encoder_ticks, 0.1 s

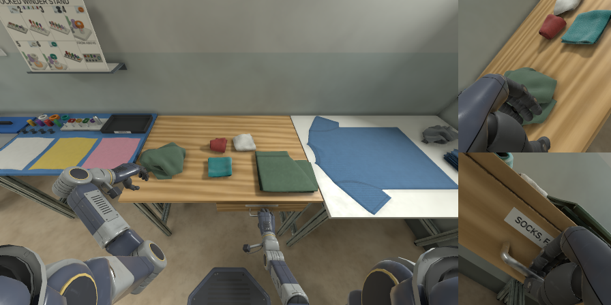R joints 26 -11 -25 48 0 34 -6, 424 -158 28, 57 -1 -82, 82 1 57, 0, tips 15 41 123, 18 52 125, 5 52 124, -13 56 121, -28 54 109. L joints 18 21 28 94 30 -96 -64, 461 366 294, 8 -4 -100, -90 42 -9, 30, tips 14 -25 124, 21 -69 125, 4 -69 125, -13 -70 122, -28 -72 109. Torso joints 688. Base. Head 0 49. Camera 113 1 886, 66 0 -75, 0 -100 0
2347,1923,1764,2594,2047,2435,1984,0,15,41,123,18,52,125,5,52,124,-13,56,121,-28,54,109,2256,2283,2366,3114,2392,961,1325,30,14,-25,124,21,-69,125,4,-69,125,-13,-70,122,-28,-72,109,688,0,0,2048,2049,2603

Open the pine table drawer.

2322,1884,1812,2621,2013,2449,2011,0,19,70,108,19,36,117,5,46,121,-12,52,120,-26,49,108,2257,2282,2367,3115,2393,960,1325,30,15,-24,124,21,-69,125,4,-69,125,-13,-70,122,-28,-72,109,688,0,0,2048,2048,2603
